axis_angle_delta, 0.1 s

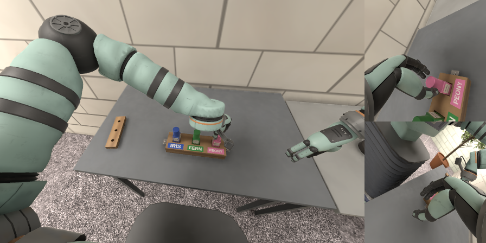R 328 -290 172, 0 1 -100, -25 97 1, 34, tips 12 16 105, 20 62 105, 5 63 105. L 416 -81 114, 0 0 -100, -81 59 0, 34, tips 14 -16 105, 20 -62 105, 5 -63 105. Base. Head 8 45. Camera 132 9 524, 61 10 -78, 14 -99 -2

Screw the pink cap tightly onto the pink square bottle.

right position: 0.0 0.0 0.0; thumb: 0.0 0.0 0.0; middle: 0.0 0.0 0.0
left position: -0.3 1.7 3.2; gripper: 4.7; thumb: -0.1 0.9 0.0; index: 0.0 -1.0 0.1; middle: 0.1 -0.9 0.1
base: 0.0 0.0 0.0
